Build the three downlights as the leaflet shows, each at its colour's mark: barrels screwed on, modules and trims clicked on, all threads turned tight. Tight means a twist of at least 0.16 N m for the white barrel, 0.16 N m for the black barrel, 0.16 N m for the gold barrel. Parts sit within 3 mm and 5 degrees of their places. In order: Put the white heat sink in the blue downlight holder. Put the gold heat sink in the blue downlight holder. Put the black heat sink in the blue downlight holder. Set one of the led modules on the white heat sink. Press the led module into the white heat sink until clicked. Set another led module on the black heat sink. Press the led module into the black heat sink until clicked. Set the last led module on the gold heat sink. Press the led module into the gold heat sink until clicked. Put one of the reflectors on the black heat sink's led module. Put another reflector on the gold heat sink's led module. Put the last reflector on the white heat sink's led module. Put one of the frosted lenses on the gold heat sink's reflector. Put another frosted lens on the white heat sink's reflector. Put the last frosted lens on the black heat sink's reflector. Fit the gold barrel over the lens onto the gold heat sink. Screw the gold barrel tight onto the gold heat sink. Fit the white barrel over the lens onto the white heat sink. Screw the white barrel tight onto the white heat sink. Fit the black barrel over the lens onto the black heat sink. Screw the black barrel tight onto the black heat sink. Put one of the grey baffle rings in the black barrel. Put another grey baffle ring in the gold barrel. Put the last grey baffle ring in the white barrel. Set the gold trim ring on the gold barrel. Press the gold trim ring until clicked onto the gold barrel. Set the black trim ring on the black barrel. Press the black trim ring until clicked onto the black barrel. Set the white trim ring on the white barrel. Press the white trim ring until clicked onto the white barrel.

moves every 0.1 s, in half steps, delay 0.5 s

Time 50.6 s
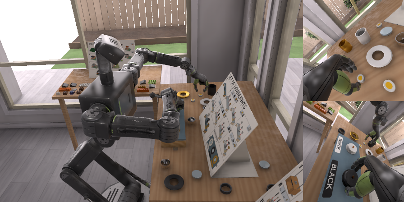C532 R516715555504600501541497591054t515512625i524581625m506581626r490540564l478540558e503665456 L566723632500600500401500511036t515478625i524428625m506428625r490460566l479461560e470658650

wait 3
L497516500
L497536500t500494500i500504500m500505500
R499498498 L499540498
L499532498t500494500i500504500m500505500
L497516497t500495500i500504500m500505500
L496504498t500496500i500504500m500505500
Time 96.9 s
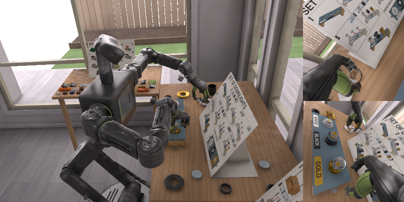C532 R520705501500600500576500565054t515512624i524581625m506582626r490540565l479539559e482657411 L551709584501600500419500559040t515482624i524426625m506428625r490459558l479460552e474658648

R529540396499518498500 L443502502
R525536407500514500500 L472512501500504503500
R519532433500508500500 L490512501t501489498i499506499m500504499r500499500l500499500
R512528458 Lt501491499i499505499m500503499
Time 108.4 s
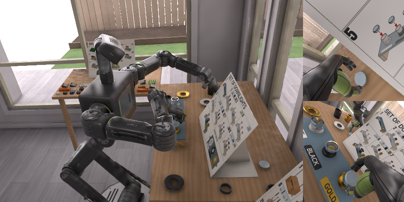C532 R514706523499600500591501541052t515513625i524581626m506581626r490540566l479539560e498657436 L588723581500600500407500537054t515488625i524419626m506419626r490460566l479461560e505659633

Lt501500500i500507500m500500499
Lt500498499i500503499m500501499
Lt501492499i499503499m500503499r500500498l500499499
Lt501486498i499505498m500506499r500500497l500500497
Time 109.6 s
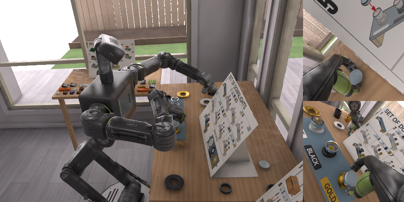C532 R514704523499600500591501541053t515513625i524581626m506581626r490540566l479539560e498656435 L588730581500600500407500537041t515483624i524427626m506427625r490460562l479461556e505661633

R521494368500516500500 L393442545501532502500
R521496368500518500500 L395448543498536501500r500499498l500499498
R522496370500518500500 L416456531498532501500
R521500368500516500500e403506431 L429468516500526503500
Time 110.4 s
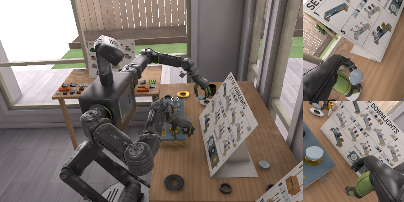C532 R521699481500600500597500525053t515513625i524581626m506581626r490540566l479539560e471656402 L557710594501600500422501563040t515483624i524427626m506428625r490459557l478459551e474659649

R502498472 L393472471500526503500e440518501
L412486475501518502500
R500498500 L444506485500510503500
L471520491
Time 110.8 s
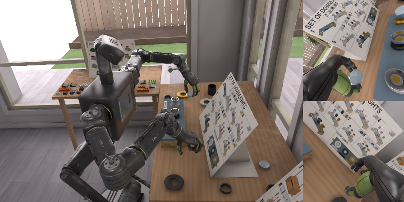C532 R525699457499600501598501517053t515513625i524581626m506581626r490540566l479539560e454656392 L539702591501600500437501577040t515483624i524427626m506428625r490458556l478458551e461660651

R502500499 L490518495
hold
hold
hold
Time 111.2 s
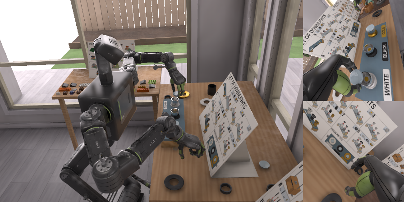C532 R526699454500600500599500517053t515513625i524581626m506581626r490540566l479539560e452656391 L520699586501600500448500586040t515483624i524427626m506428625r490458556l478458551e449663651

hold
hold
R500500500 L500498500
hold
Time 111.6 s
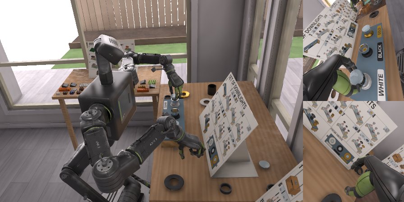C532 R526699453500600500599500516053t515513625i524581626m506581626r490540566l479539560e452656392 L519702586500600500448500586040t515483624i524427626m506428625r490458556l478458551e448663651

L500500500
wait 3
L500498500
L501502502
L503506500
L502508499
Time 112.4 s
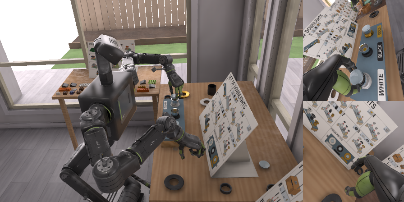C532 R526699454500600500599500516053t515513625i524581626m506581626r490540566l479539560e452656392 L519702586500600500448500586040t515483624i524427626m506428625r490458556l478458551e448662651

L500508500
L500508500
L500510500
L499510498
L499506498t501493499i500504499m500503499
L499502498t500499500i500501500m500501500
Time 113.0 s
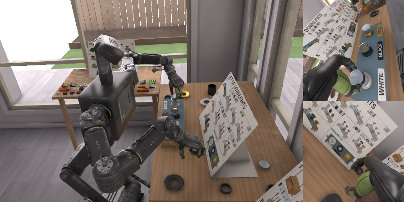C532 R526699454500600500599500516053t515513625i524581626m506581626r490540566l479539560e452656392 L520704586499600500448500586040t515483624i524427626m506428625r490458556l478458551e448662651

Lt500502500i500498500m500498500
Lt500504500i500495500m500496500
Lt500505500i500491500m500492500r500501502l500501501
Li500493500r501503503l501502505
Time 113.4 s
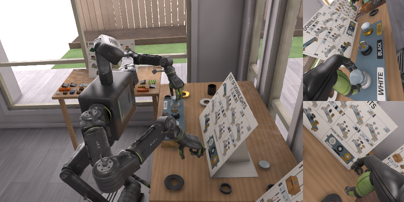C532 R526699454500600500599500516053t515513625i524581626m506581626r490540566l479539560e452656392 L519706586499600500448500586041t515483624i524427626m506428625r490458556l478458551e448662651

Lt501500500i499497500m500496500r500501506l500501503
Lt500498500r500501504l501501505
Lr500500503l501501504
Lt500499500i500501499r500500502
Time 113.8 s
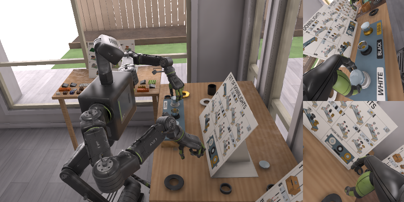C532 R526699454500600500599500516053t515513625i524581626m506581626r490540566l479539560e452656392 L519706586500600500448500586047t515486624i524424626m506425625r490458556l478458551e448662651

Lr500500502l500501502
Lr500500502
Lr500500502l500500501
R499490498 L499492498t500507500i500493500m500493500
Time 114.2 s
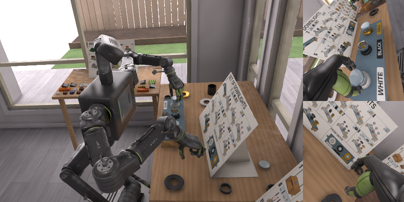C532 R526699454500600500599500516053t515513625i524581626m506581626r490540566l479539560e452656392 L519706586500600500448500586053t515487624i523419626m507419625r490460562l478460556e448662651

R499476498 L499480498r500500501
R496456498 L506468498m500495500
R493434498500502500500 L518466493
R485420492 L539472484500506500500
R473418487500504500500 L564480474500512500500
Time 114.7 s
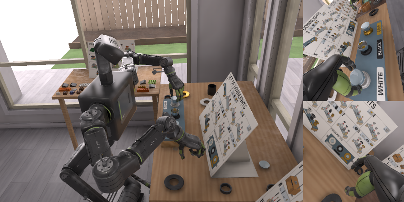C532 R526699454500600500599501516053t515513625i524581626m506581626r490540566l479539560e452656392 L519706586499600500448500586053t515487624i523420625m507419625r490460565l478461559e448662651

R459428480 L579490469500514500500
R448444476501504502500 L582494466502514499500
R448462476 L567496471500510497500
R457474481e459488493 L548498479499506498500
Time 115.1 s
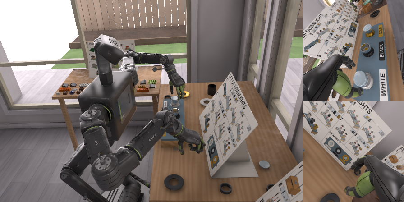C532 R525688453500600500599500516053t515513625i524581626m506581626r490540566l479539560e452651392 L522700585500600500449500586066t515493624i523413625m507413625r490460565l478461559e454661651

R472482489 L528498489
hold
R496496498
hold
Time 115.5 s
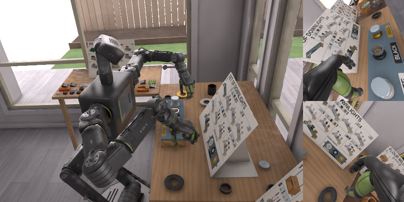C532 R516675449500600500599500513053t515513625i524581626m506581626r490540566l479539560e443648389 L539699579499600500458499591066t515494624i523413625m507413625r490460565l478461559e475658648

hold
hold
hold
R500490500e503492500 L500488500e500490500
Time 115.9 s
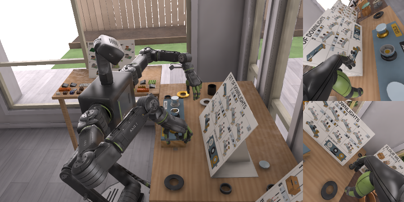C532 R511672447500600500599500513053t515513625i524581626m506581626r490540566l479539560e439647389 L544699577500600500459500591066t515494624i523413625m507413625r490460565l478461559e479657647

R500476500e503476500 L500474500e500476500
R499460498e501462502 L499460498e502464499
R499450498e503456500 L499450498e502460499
R497448500e503456500 L499448498e502458499
R497454500e503458500 L497452500e500458500
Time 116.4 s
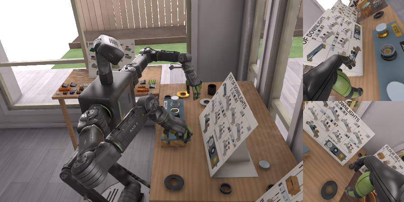C532 R511671447499600500599501513053t515513625i524581626m506581626r490540566l479539560e440646389 L544698577500600500459500591066t515494624i523413625m507413625r490460565l478461559e479657647

R497458500e500458500 L497456500e500458500
R499458498e500458500 L497458500e500458500
R499458498e500458500 L497458500e500458500
R497460500e500458500 L497460500e500458500
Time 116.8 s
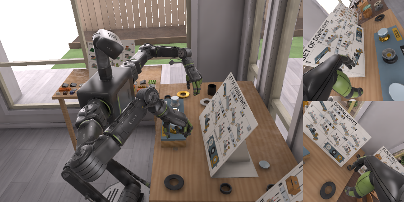C532 R511661447499600500599501513053t515513625i524581626m506581626r490540566l479539560e440637389 L544688577500600500459500591066t515494624i523413625m507413625r490460565l478461559e479649647

R497468500e497462500 L499468498e500458500
Le500474500
L497496500
hold
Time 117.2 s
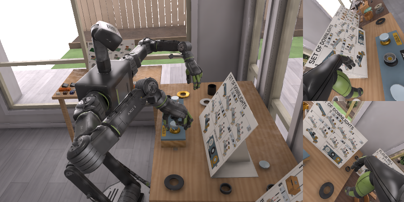C532 R511652447499600500599501513053t515513625i524581626m506581626r490540566l479539560e440628389 L544679577500600500459500591066t515494624i523413625m507413625r490460565l478461559e479639647

hold
hold
hold
B505500504
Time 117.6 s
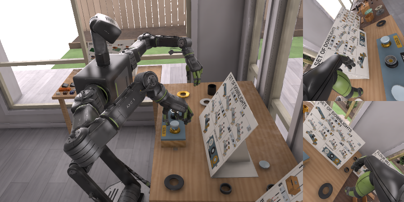C532 R512649447499600500599501513053t515513625i524581626m506581626r490540566l479539560e439623389 L544676577500600500459500591066t515494624i523413625m507413625r490460565l478461559e479634647

B514501511
B524502519
B534503526
B543504533
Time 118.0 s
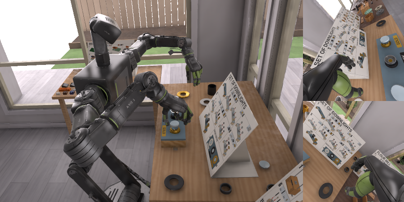C532 R511649447499600500599501513053t515513625i524581626m506581626r490540566l479539560e439623389 L544675577500600500459500591066t515494624i523413625m507413625r490460565l478461559e479634647

B549505538
B554505542
B556506543
B557506544
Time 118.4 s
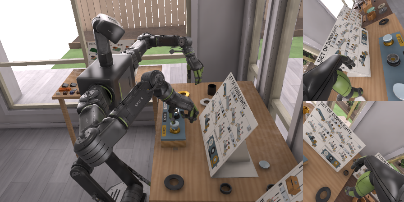C532 R523648450500600500598500518053t515513625i524581626m506581626r490540566l479539560e456623388 L549675581500600500454500589066t515494624i523413625m507413625r490460565l478461559e481634648

B555506542
B550505539
B544504535
B537503529
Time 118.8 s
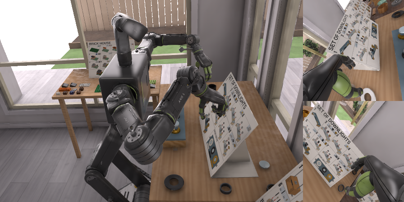C532 R555649458499600500595501530053t515513625i524581626m506581626r490540566l479539560e494623388 L565675592500600500444500583066t515494624i523413625m507413625r490460565l478461559e488634650

B528502522
B518502514
hold
hold
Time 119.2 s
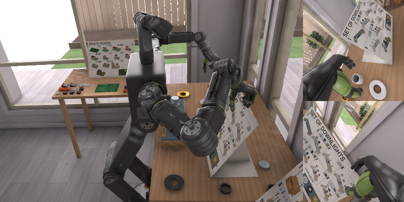C532 R584649470499600500591501541053t515513625i524581626m506581626r490540566l479539560e531623394 L578676604500600500435500576066t515494624i523413625m507413625r490460565l478461559e494634652

hold
hold
hold
hold
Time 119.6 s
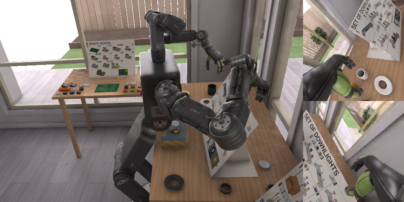C532 R594649476499600500589501545053t515513625i524581626m506581626r490540566l479539560e545623397 L582676610500600500431500573066t515494624i523413625m507413625r490460565l478461559e496634654

hold
hold
hold
R508494491502496499500
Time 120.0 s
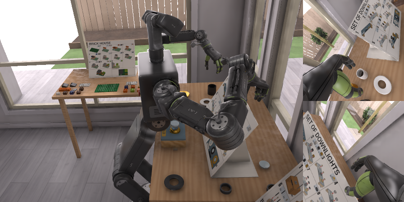C532 R593648475500600500589500545053t515513625i524581626m506581626r490540566l479539560e545623397 L581675609500600500431500573066t515494624i523413625m507413625r490460565l478461559e496634654

R526496481502490499500 L499498498
R545512469503470500500
R556530464503450500500
R552546466503440497500
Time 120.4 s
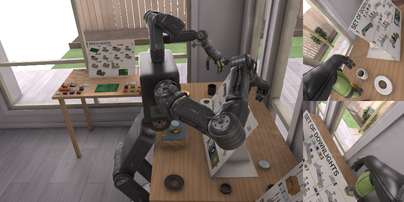C532 R593649476499600500589501545053t515513625i524581626m506581626r490540566l479539560e545623397 L581676609500600500431500573066t515494624i523413625m507413625r490460565l478461559e496634654

R539558472505436496500
R527570479505430496500
R518578484505428496500
R514586488503428495500e527532516
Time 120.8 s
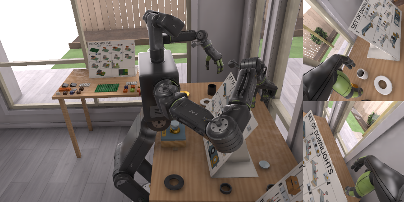C532 R602651470499600501578500563053t515513625i524581626m506581626r490540566l479539560e543627395 L582676609500600500431500573066t515494624i523413625m507413625r490460565l478461559e496634654

R513594491503428495500e537530524
R511606491502432496500
R508618493502438496500
R505624496500450494500
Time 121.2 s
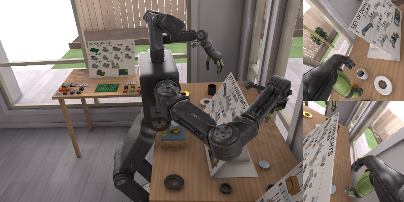C532 R609666466499600504538497592053t515513625i524581626m506581626r490540566l479539560e546635396 L581676609500600500431500573066t515494624i523413625m507413625r490460565l478461559e496634654

R502624496499466496500
R500618497499482498500e518544527
R500606497499492498500e511538522
R499578498e510530518
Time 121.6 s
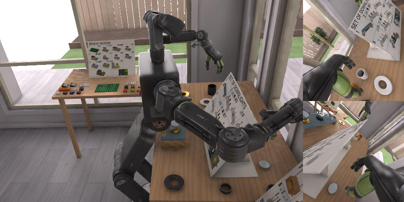C532 R612689464500600506489494599053t515513625i524581626m506581626r490540566l479539560e554643403 L582676609500600500431500573066t515494624i523413625m507413625r490460565l478461559e496634654

R499552498
R499524498
hold
hold
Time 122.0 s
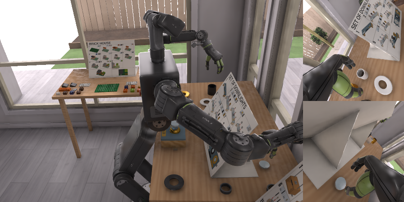C532 R613715464500600505473495596053t515513625i524581626m506581626r490540566l479539560e558653408 L582675609500600500431500573066t515494624i523413625m507413625r490460565l478461559e496634654

hold
hold
hold
hold
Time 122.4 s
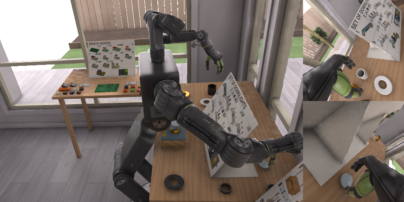C532 R613722464501600505472495596053t515513625i524581626m506581626r490540566l479539560e558656410 L581676609500600500431500573066t515494624i523413625m507413625r490460565l478461559e496634654

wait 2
R497516497
R499534496t500505500i500495500m500494500
R499538498
R500530500i500494500m500494500
R499518498t500505500i500494500m500494500
Rt500500499i500494500m500499500
Rt500501499i500498499m500498499
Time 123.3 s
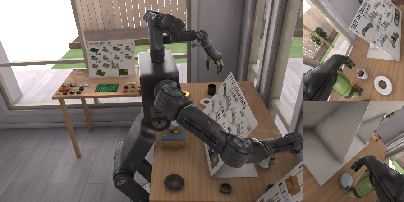C532 R613725463501600505472496596053t515513625i524581626m506581626r490540566l479539560e558658411 L581676609500600500431500573066t515494624i523413625m507413625r490460565l478461559e496634654

Rt500506499i499497499m500496498r500500499l500500499
Rt501513498i499496499m500494498r500500497l501500497
Rt501516498i499494499m500494498
R497496500t501515498r500500497l501501497
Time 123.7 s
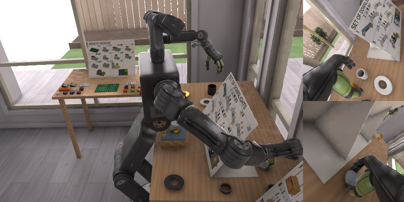C532 R613730463500600505473495596043t515517625i524574626m506574626r490540566l479539560e559660412 L582676609500600500431500573066t515494624i523413625m507413625r490460565l478461559e496634654

R497484500m500493498r500500497l501501497
R499466498
R500442500500498500500r500500497l500500498
R497420503r500500497l500500498e501464486
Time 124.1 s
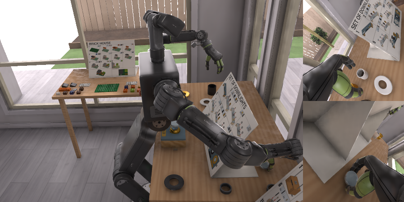C532 R613730463501600505473496596041t515517624i524573625m506573625r490540564l479539558e559660412 L582676609500600500431500573066t515494624i523413625m507413625r490460565l478461559e496634654

R497394508500496500500e500456484
R495378512r500501497l500501498e502452487
R494372518501496502500e503452492
R493376525501494502500e510452499
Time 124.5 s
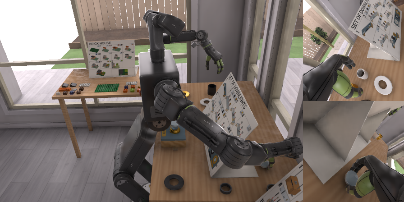C532 R613726463501600505472496596041t515517624i524573625m507574625r490540561l479540555e558657410 L582676609500600500431500573066t515494624i523413625m507413625r490460565l478461559e496634654

R492382533
R490390540500496500500r499501499l500501499
R488398550497496500500
R484406558
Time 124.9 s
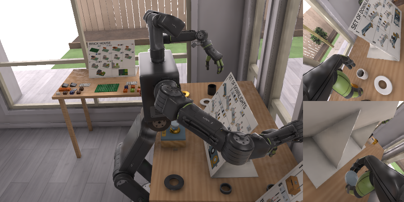C532 R613703466501600505470496595041t515517624i524573625m507574625r490541558l479540552e558647407 L582675609500600500431500573066t515494624i523413625m507413625r490460565l478461559e496634654

R484414567497500500500
R483422573496500501500e533460538 Le501500502
R481432579e536462545
R480442584497502500500e533464548 Le503498500
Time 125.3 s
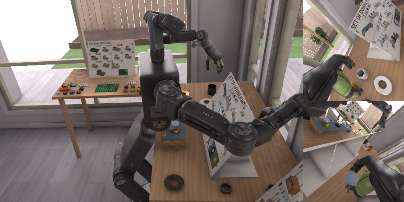C532 R611678473501600505467496594041t515517624i524573625m507574625r490542556l478541551e562639410 L582676609500600500431500573066t515494624i523413625m507413625r490460565l478461559e496634654

R480452586497502500500e532466552
R477464581497502500500
R471470565500504500500
R461478544
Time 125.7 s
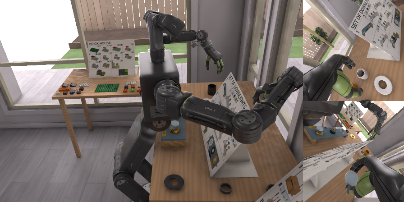C532 R608661488500600502466498594041t515517624i524573625m507574625r490542556l478542551e569631418 L582676609500600500431500573066t515494624i523413625m507413625r490460565l478461559e496633654

R441484527502504499500
R422484520502504499500
R409492517500506500500e486486478
R408502519501506502500e487484482
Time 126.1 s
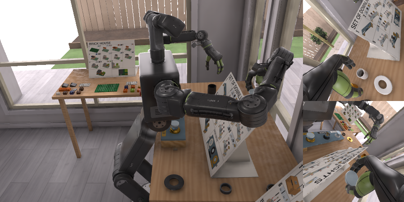C532 R603651507500600499468501595041t515517624i524573625m507574625r490542556l478542551e574625427 L582676610500600500431500573066t515494624i523413625m507413625r490460565l478461559e496635654

R412514518501506502500
R419528517500506500500
R428540515500506500500
R437552512501506502500
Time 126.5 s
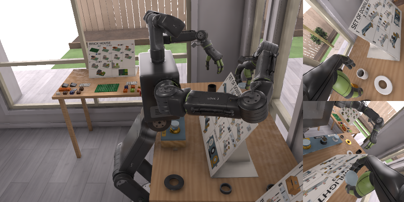C532 R590648513501600500470500596041t515517624i524573625m507574625r490542556l478542551e573622425 L582676609500600500431500573066t515494624i523413625m507413625r490460565l478461559e496634654

R447566509501508502500
R454578508500508500500
R463592506502508499500e503532500
R470604505502508499500e504540502
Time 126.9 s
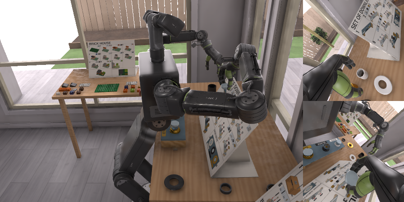C532 R572653517501600499475501597041t515517624i524573625m507574625r490542556l478542551e571622423 L581676610500600500431500573066t515494624i523413625m507413625r490460565l478461559e496634654

R477606501500508500500
R484602500500506500500
R492582499502504499500
R495554497502502499500
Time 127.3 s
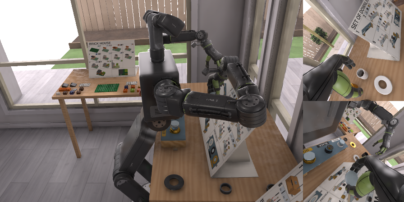C532 R561668520500600499480501598041t515517624i524573625m507574625r490542556l478542551e572627422 L582676609500600500431500573066t515494624i523413625m507413625r490460565l478461559e496634654

R497526497
R497508497
hold
hold
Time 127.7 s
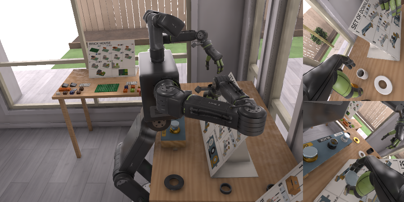C532 R557691521500600499486501599041t515517624i524573625m507574625r490542556l478542551e572639423 L582676609500600500431500573066t515494624i523413625m507413625r490460565l478461559e496634654

hold
B494505503
B484513509
B472522516
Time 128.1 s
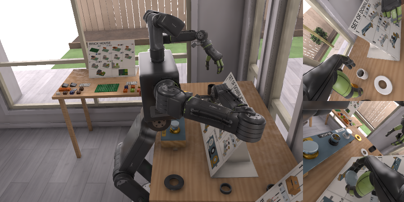C532 R557696521500600500486500599041t515517624i524573625m507574625r490542556l478542551e572641423 L581676609500600500431500573066t515494624i523413625m507413625r490460565l478461559e496634654

B463529521
B456535524
Rt500514498m499494499r500501500 B452537525
B453537525
B457534524
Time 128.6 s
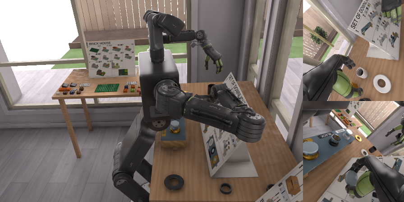C532 R554696524499600500485499599041t515517624i524573625m507574625r490542556l478542551e568641429 L577676613499600500430499572066t515494624i523413625m507413625r490460565l478461559e486634658

Rt500509499i500495499m500495499 B464528521
B473521515
B484513509
hold
